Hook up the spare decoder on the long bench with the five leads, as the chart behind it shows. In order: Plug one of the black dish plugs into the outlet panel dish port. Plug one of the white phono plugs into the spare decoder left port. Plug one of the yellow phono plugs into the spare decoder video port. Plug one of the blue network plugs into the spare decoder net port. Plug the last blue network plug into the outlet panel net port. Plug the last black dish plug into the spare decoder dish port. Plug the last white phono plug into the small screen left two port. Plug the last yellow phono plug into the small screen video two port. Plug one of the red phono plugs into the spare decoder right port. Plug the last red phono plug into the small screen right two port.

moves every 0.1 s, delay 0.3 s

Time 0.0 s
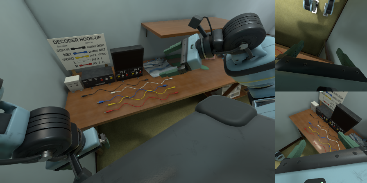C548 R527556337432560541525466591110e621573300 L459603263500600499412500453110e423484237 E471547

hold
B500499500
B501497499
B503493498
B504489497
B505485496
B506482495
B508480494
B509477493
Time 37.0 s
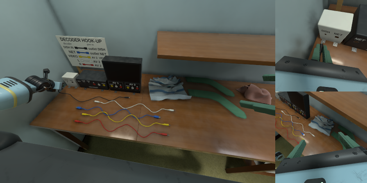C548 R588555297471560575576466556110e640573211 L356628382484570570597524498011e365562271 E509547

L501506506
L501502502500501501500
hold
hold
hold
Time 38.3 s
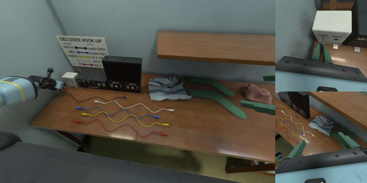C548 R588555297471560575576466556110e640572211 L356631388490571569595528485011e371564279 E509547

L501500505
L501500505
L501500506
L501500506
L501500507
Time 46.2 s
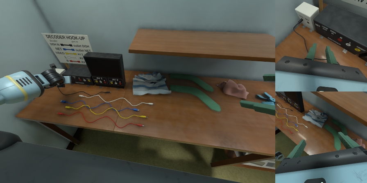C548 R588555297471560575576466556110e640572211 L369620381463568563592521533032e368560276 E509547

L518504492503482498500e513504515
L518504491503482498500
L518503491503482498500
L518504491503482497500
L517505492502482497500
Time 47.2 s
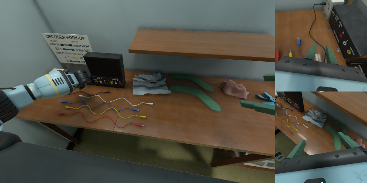C548 R588555297471560575576466556110e640572210 L388624372435567534552507585032e382568290 E509547

L512517493502485498500
L507520495502489498500e515505507
L502519498501494499500e510500506
L498514501e506500503
L497509500500500500500
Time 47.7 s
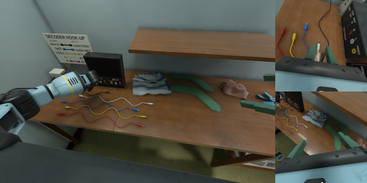C548 R588555297471560575576466556110e640572210 L396631367430569516523501597032e393573296 E509547

hold
hold
L500500500
L500500500500500500491
L498501500
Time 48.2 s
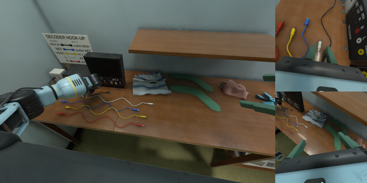C548 R588555297471560575576466556110e640573211 L396637367429569515520500598032e396574297 E509547

L496502500
L495503500
L495502500
L495502499
L495502499
L496503500
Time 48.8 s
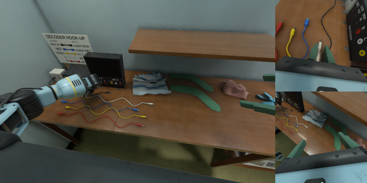C548 R588555297471560575576466556110e640573211 L394638367429569514520500598023e396574297 E509547

L496504500
L497505500500501500500
L498505500
L499505500
L500505500
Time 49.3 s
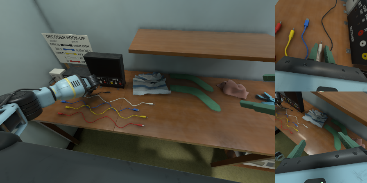C548 R588555297471560575576466556110e640573211 L392639367429569514520500598023e395575296 E509547

L501505499
L501506499
L500506500
L500505501
L500500500
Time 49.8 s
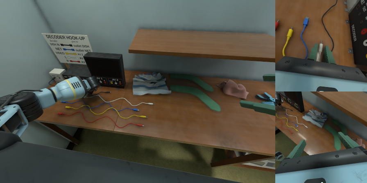C548 R588555297471560575576466556110e640573211 L391642367430569515521500598023e395576296 E509547

hold
hold
hold
hold
hold
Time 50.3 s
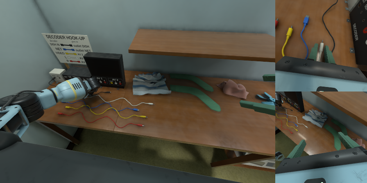C548 R588555297471560575576466556110e640573211 L391643367429569515521500598022e395577296 E509547

L500500501500500500478
hold
hold
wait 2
L499492502500503500500
L499482504500506500500
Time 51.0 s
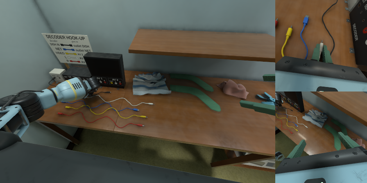C548 R588555297471560575576466556110e640573211 L391643367430569515521500598011e396577296 E509547

L497475506500511500500
L497475508500516500500
L497479509500518500500
L498485509500519500500
L497489509500519500500
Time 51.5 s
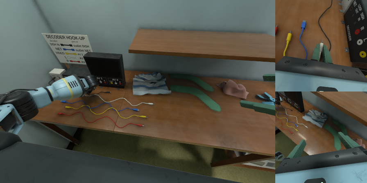C548 R588555297471560575576466556110e640573211 L391637369431569522530500595011e391573295 E509547

L497492509500519500500
L498495509500520500500
L498496509500520500500
L498497509500519500500
L498498508500519500500
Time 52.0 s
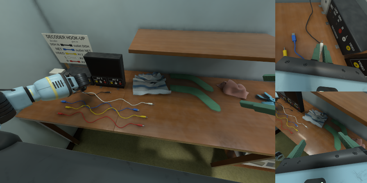C548 R588555297471560575576466556110e640573211 L390628374443569544561500579011e380567288 E509547

L498499508500519499500
L498500508500519499500
L498500508500520500500
L499500507500520500500e491492491
L499500508500519500500
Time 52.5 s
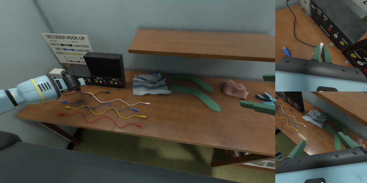C548 R588555297471560575576466556110e640573211 L389627378463569562586500552011e373564281 E509547

L500501508500519500500
L500503508500519500500
L500504509500519499500
L501505509500517499500
L502506509500515500500
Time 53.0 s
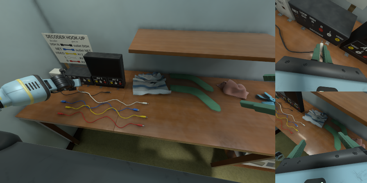C548 R588555297471560575576466556110e640572211 L388627383487569571598500517011e369561277 E509547

L503507508500511501500
L502505507500508500500
L501503504500504500500
hold
hold
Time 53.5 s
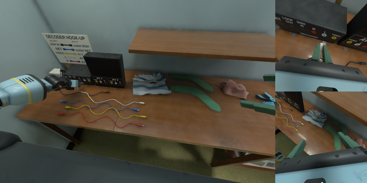C548 R588555297471560575576466556110e640572211 L389630387508569572599500489011e370561279 E509547

hold
L500501501
L501501503
L501500505
L501499505
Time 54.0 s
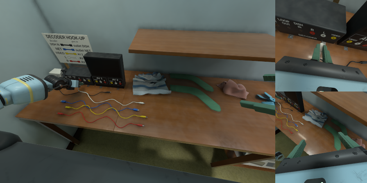C548 R588555297471560575576466556110e640572211 L389631388511569571599500485011e371561280 E509547

L501499505
L502499506
L501499506
L501500506e505498506
L501500505
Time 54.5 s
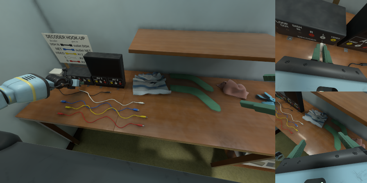C548 R588555297471560575576466556110e640572211 L390631391511569571599500485011e373562282 E509547

L501500505
L501500506
L501500506
L501500507
L501501508
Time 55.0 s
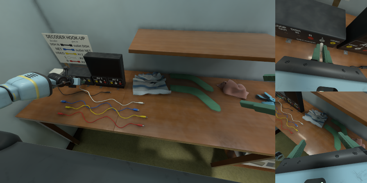C548 R588555297471560575576466556110e640572211 L390631394511569571599500485011e375562285 E509547

L501501508
L502501510
L502501512
L502501512
L502500512
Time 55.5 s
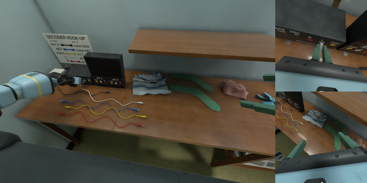C547 R588555297471560575576466556110e640573211 L391631396511570571599500485011e377563287 E509547

L503500514
L500502502500500500500
L501501502501500500500
hold
hold
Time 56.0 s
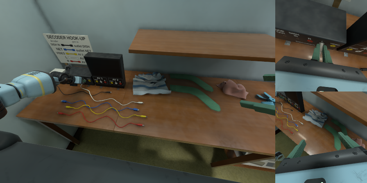C547 R588555297471560575576466556110e640573212 L391631398511571569599500485011e379563289 E509547

hold
hold
L502500501502500499500
L501500500
L501500499
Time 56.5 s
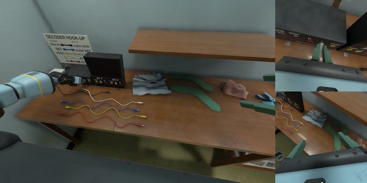C548 R588555297471560575576466556110e640573211 L391631397511571570599500485011e378563288 E509547

hold
hold
L502500499500501500521
hold
L501500499
L499500500
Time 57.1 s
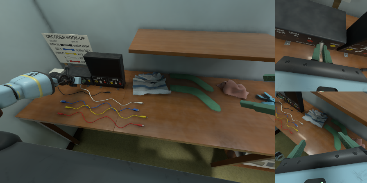C548 R588555297471560575576466556110e640572210 L391631396511570571599500485011e377563286 E509547

L499498499
L499489494
L497479487500499500500
L495475475500496500500
L495478465500493500500
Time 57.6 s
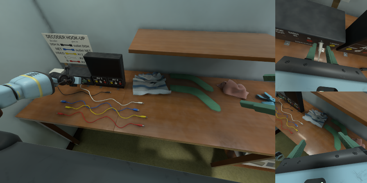C548 R588555297471560575576466556110e640572211 L391630396511570571599500484032e377563286 E509547

L495486467500488500500
L495495474500483500500
L496501479500481500500
L496501481500481499500
L496501481500481499500
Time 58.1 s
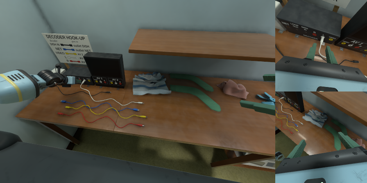C548 R588555297471560575576466556110e640573211 L389620383503570572600500495032e366556274 E509547

L496502481500481500500
L497503482500481500500
L497503483499481500500
L497504482499481500500
L497504482500481500500e504499507
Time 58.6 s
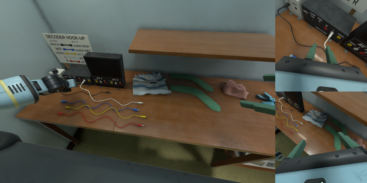C548 R588555297471560575576466556110e640573211 L386620371478570569595499530032e363557270 E509547

L497504482500481500500e505501508
L498503483500481500500e506503509
L498505482499480500500
L498504482499481500500
L498505481499481500500
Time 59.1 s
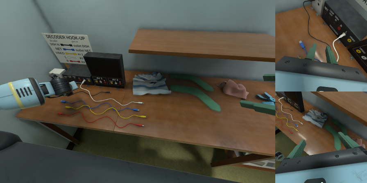C548 R588555297471560575576466556110e640572211 L384622362456570557579499562032e365558272 E509547

L498505482500481500500
L498507482500481500500
L497508481500481500500
L497509481500481500500
L496511482499481500500
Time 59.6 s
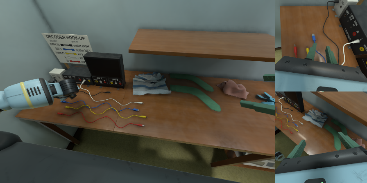C548 R588555297471560575576466556110e640572211 L383624352439570537551499586032e369561277 E509547

L496516485499484499500
L495519489500488500500
L495519494500494500500
L496516498500498500500
L498509500
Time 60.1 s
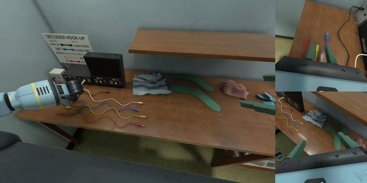C548 R588555297471560575576466556110e640572211 L381630342431571514519500598032e372565280 E509547

hold
L500500500
hold
hold
hold
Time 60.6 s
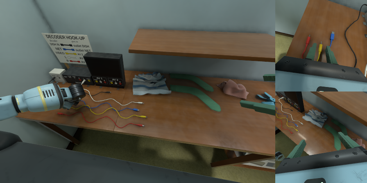C548 R588555297471560575576466556110e640572211 L379637341430571510514499599032e373567281 E509547

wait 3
L499501500500500500491
L498503500
L497505500
L498506500499499499500
L499505500e502498503
L499505501
L499505501
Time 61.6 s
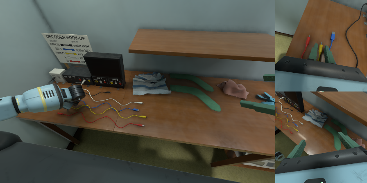C548 R588555297471560575576466556110e640572211 L379638341430571510513500599023e373568280 E509547

L500506500
L500506500
L500506500
L500505500
L500505500
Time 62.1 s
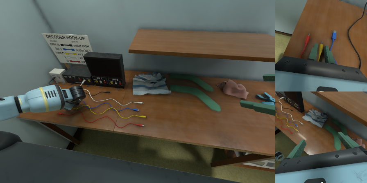C548 R588555297471560575576466556110e640573211 L378641341431572509513500599023e374568281 E509547

L500506500
L500500500
hold
hold
hold
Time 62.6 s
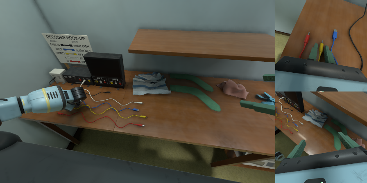C547 R588555297471560575576466556110e640573211 L378643341430571509513500599022e375569282 E509547

L499500500
hold
L500500500500500500477
L500500499
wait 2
L500499501
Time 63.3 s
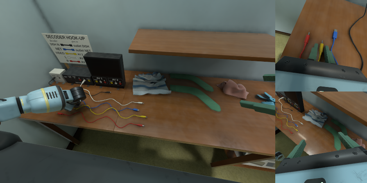C548 R588555297471560575576466556110e640573211 L378643341431572509513500599022e374569282 E509547

L500491502500503500500
L501481505500508500500
L503475509500512500500
L505475513500516500500
L506480516500518500500
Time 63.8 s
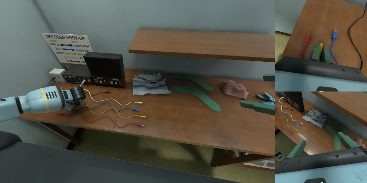C548 R588555297471560575576466556110e640573210 L378642341431571510515500599011e374568281 E509547

L506485517500518500500
L507490518500518500500
L507492518500519500500
L508494519500519500500
L508496519501518500500
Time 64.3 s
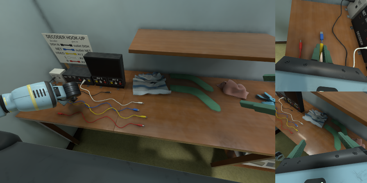C548 R588555297471560575576466556110e640573211 L381630348437572529542500591011e369563277 E509547

L508498519501518500500
L509499518500519500500
L509498519500519500500e498494498
L509499519500518500500
L509499518500518500500
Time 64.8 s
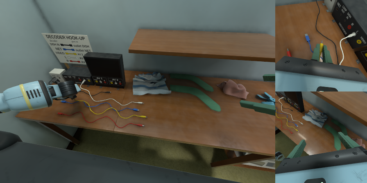C548 R588555297471560575576466556110e640573211 L385627358450571550571500571011e367561275 E509547

L510501517500519500500
L509499518500519499500
L509500519500518499500
L510501519500518500500
L510502519500519500500
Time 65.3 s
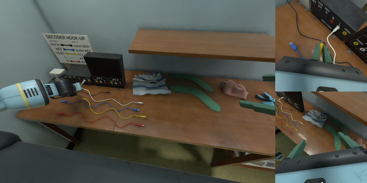C548 R588556297471560575576466556110e640573211 L391627368470571564591501542011e367560274 E509547

L510502520500519500500
L510504521500518500500
L508505520500516500500
L506507518500513500500e510497514
L504506514500509500500
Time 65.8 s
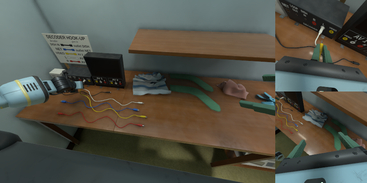C548 R588555297471560575576466556110e640573211 L396628379494571570600500508011e368560276 E509547

L503505511500506500500
L501503506500504500500
hold
hold
hold
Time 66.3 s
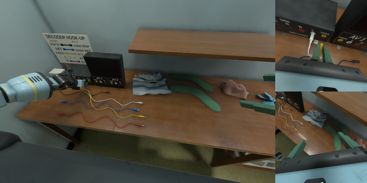C548 R588555297471560575576466556110e640572211 L399631388509571569599500486011e373559283 E509547

L500500500
L501500502
L502500504
L502499505
L502499504
L501499504500500499500
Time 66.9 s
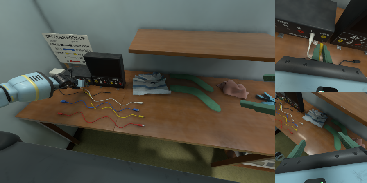C548 R588555297471560575576466556110e640573211 L399631388510571569599500485011e374559284 E509547

L501500504
L501500505
L501500506
L501500506
L501500505
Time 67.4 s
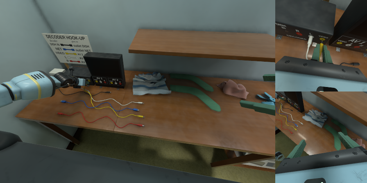C548 R588555297471560575576466556110e640573211 L400631391511571569599499485011e375559285 E509547

L501500506
L501500508
L501500509
L501500508
L502500510
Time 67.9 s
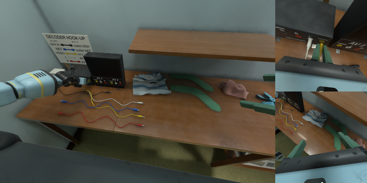C548 R588555297471560575576466556110e640573211 L400631393511572569599499485011e377560288 E509547

L502500512
L502500512
L502499512
L503499515
L500502502500500500500
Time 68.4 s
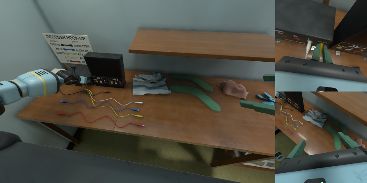C547 R588555297471560575576466556110e640573211 L401631396511573568599499485011e380561290 E509547

L500501502502500500500
hold
hold
hold
hold
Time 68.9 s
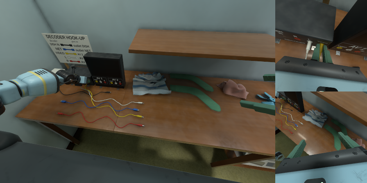C548 R588555297471560575576466556110e640572211 L400631395511573567599500485011e379560289 E509547

L502499501502500500500
L501499499
hold
L501499499501501499500
hold
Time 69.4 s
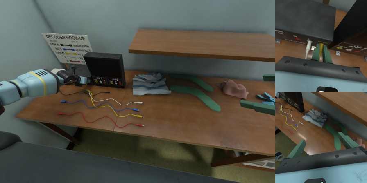C548 R588555297471560575576466556110e640573211 L401631395510572569599500485011e379560289 E509547

hold
L501499499500500500521
hold
hold
hold
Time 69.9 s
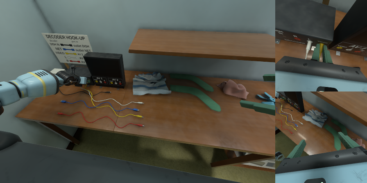C548 R588555297471560575576466556110e640572210 L401631395511571569599500485011e379561288 E509547

L499499499
L499489494
L498479487
L494475476500497500500
L491478467500493500500
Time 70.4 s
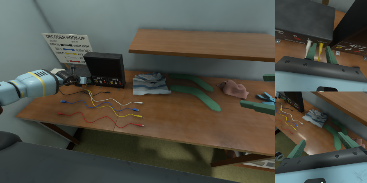C548 R588555297471560575576466556110e640573210 L401630394511571569599500485032e378560288 E509547

L488486471500488500500
L487495479500484500500
L487500484500482500500
L486501486501481500500
L486502486501481500500
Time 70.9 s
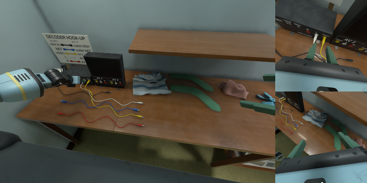C548 R588555297471560575576466556110e640573211 L396619382501571570600500498032e368555277 E509547

L487502487500481500500
L487503487500481500500
L487503487500482501500e503499505
L488503488500482501500
L488503488500481500500
